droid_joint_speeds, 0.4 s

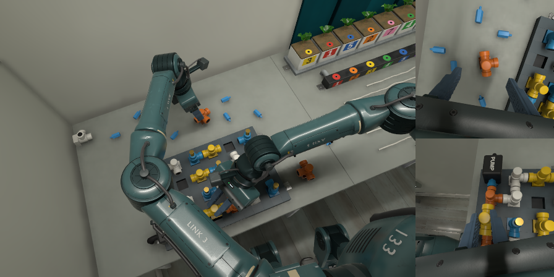R joints 86 -15 -98 79 -76 46 -27, 287 289 108, -25 58 -78, 92 40 0, 20. L joints 91 37 -98 56 -74 78 -63, 606 276 101, 4 -22 -98, -98 -18 0, 80. Torso joints 380. Base. Camera 147 300 798, 44 -5 -90, -24 -97 -6

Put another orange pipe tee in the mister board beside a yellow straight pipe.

[-0.05, -0.01, -0.04, -0.03, -0.03, -0.03, -0.05, 0.85, -0.03, -0.07, 0.00, -0.02, -0.02, -0.02, -0.03, 0.28, 0.000, 0.000, 0.000, 0.000]
